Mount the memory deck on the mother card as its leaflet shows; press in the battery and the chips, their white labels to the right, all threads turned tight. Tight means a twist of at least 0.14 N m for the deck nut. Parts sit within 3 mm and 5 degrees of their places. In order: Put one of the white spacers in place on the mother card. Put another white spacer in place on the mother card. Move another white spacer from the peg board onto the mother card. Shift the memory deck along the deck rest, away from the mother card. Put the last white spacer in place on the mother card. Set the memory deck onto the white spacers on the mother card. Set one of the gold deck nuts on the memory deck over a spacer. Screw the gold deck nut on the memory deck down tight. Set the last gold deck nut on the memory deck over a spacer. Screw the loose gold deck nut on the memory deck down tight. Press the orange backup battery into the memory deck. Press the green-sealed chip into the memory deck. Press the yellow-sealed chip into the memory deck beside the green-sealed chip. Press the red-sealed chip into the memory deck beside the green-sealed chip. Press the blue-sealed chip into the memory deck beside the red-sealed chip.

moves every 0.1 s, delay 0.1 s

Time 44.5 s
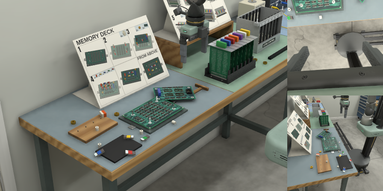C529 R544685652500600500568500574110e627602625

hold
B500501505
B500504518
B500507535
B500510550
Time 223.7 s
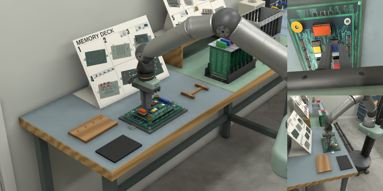C529 R500743661500600500426500567013e567640620

hold
R500502500
R500501500
hold
hold
R500502500
R500503500
hold
hold
R500504500
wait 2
R501504500
R500503499
hold
R499504499
R499504500
hold
R499504501
hold
R500503501
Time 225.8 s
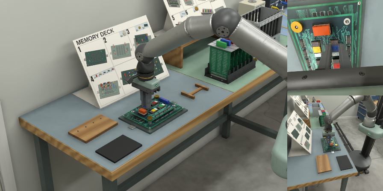C529 R500743661500600500426500567013e567640620

R501503501
hold
R501504501
R502504500
R502504499
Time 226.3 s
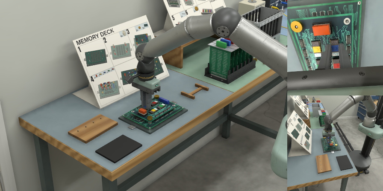C529 R500743661500600500426500567013e567640620

hold
R501504498
R501504497
R500504497
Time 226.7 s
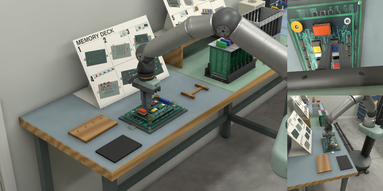C529 R500743661500600500426500567013e567639620

R499504497
hold
R498504497
R497504497
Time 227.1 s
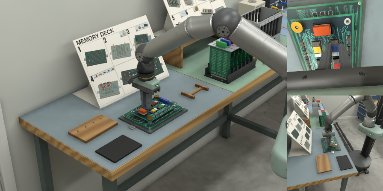C529 R500743661500600500426500567013e567640620

R497504498
R496504498
R496504499
R496503499
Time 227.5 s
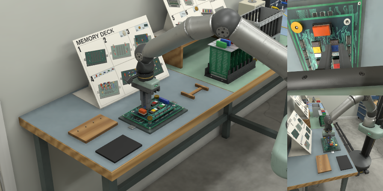C529 R500743661501600500426501567013e566640620

R496503500
R497504500
R498504500
R500503500
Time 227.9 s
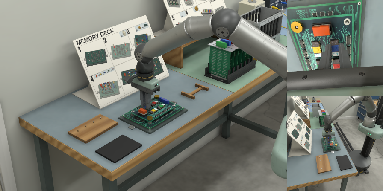C529 R500743661501600500426501567013e566641620

R501503500
R502504499500499500500
hold
R502503499
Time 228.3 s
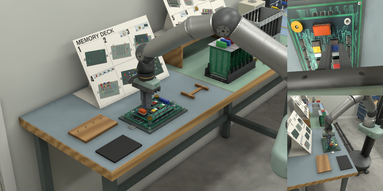C529 R500743661500600500425500567013e567640620

hold
R502504500
hold
R503504501
hold
R504505501
R505504501
R506504501
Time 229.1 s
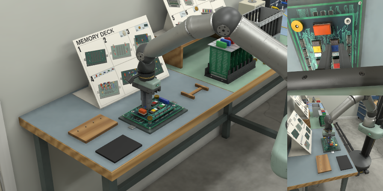C529 R500743661499600500425499567013e567639620

R507505500
hold
R505505500500500498500
R502506500500500499500
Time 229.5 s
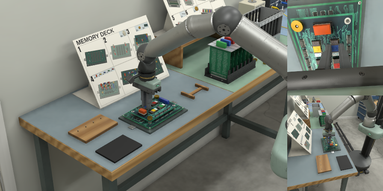C529 R500743661498600500426499567013e568638620

R501506500500500500500
R501507500
R501508500500501500500
R501509500
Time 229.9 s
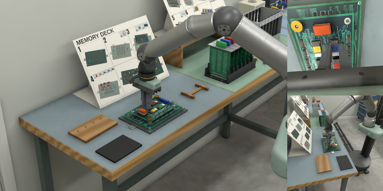C529 R500743661498600500426498567013e568639620

hold
R500510500
R500511500
R501512500
R501513500499500499500
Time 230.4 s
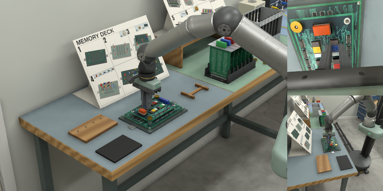C529 R500743661498600500426498567013e567639620

R501514500
R501515500
R501516499500500498500
R501517499
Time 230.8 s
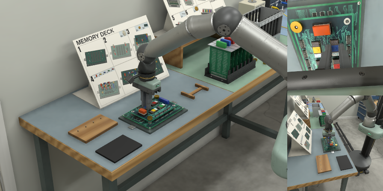C529 R500743661498600500426499567013e567639621

R502518499500500498500
R502519499
R502520499499500498500
R498501500500500500500
hold
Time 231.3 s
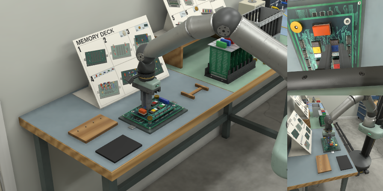C529 R500743661499600500426499567013e567640621

hold
hold
hold
R499502500500500500500
R499502500500499499500
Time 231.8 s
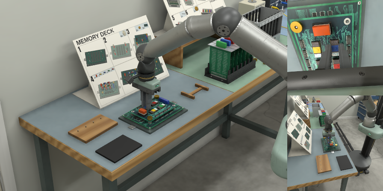C529 R500743661499600500426499567013e567639621

R499501500
R499499500
hold
hold
R499499500500500500510
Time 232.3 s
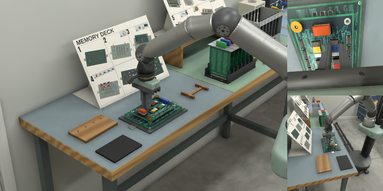C529 R500743661500600500426500567013e567640621

R499499500500500500509
hold
hold
R500494500
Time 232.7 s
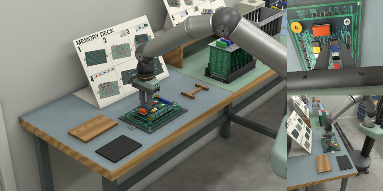C529 R499743661500600500426500567022e567640621

R500484500
R505471499
R514460495
R525456491
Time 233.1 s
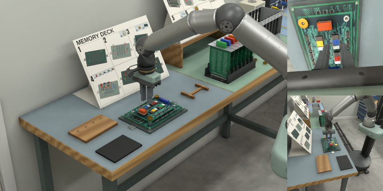C529 R501734661500600500426500567022e570636620

R534460488
R533469489e532469486
R526478491
R515488494
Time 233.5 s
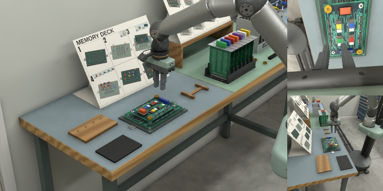C529 R514718656499600500426499567022e583621615

R506496499
hold
hold
hold
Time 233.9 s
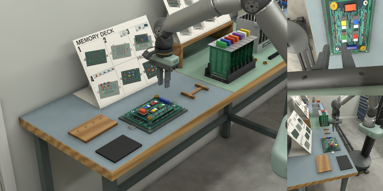C529 R517716655500600500426500567022e587618613

hold
hold
hold
hold
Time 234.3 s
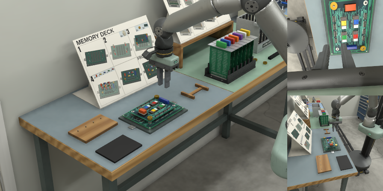C529 R517716655500600500426500567022e587618613

hold
hold
hold
hold
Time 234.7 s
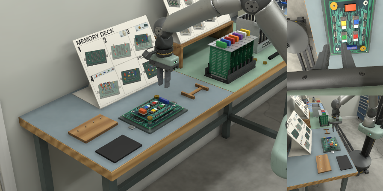C529 R517716655500600500426500567022e587618613

done
